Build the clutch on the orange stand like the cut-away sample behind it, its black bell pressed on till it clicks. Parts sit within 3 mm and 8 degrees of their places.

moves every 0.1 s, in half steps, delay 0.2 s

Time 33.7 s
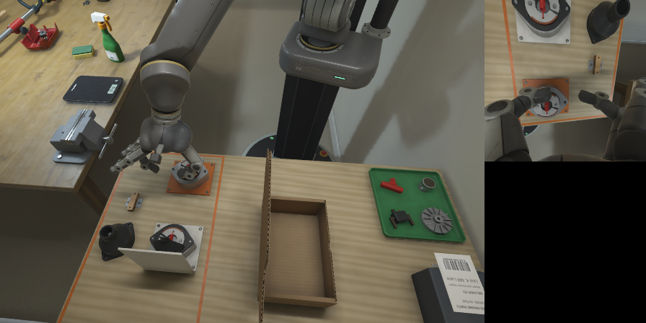C555 R449640337481595477402483511047t500464659i530625657m500534660r470623658e524508394

R429488416485496496500e451548472
R431496415488494484500
R432502423486492475500
R438506434485492476500
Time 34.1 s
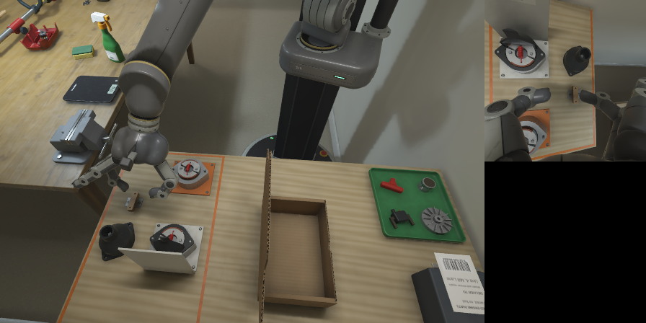C555 R435636320476588459403479513048t500463658i530624657m500535660r470623659e513514394

R444516442484494482500
R462522453486496488500
R478526471491498494500
R490520487
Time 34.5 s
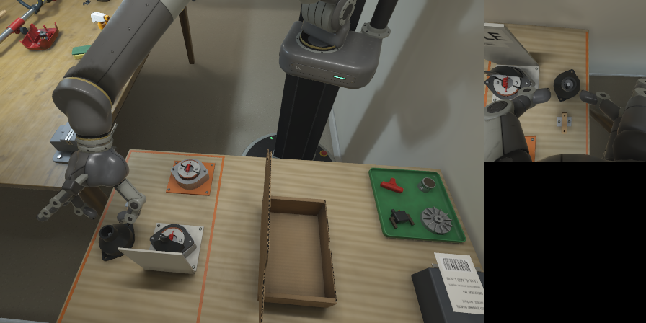C555 R421638304493586450400497508048t500463658i530624657m500535660r470623659e497532390

R498510497
hold
hold
R503510500
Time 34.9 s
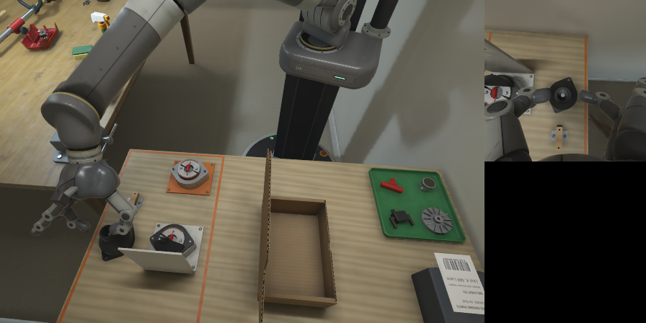C555 R418642300496585447400500507048t500463658i530624657m500535660r470623659e493539389

R504520502499500498500
R504530502
R501534502
R500528500
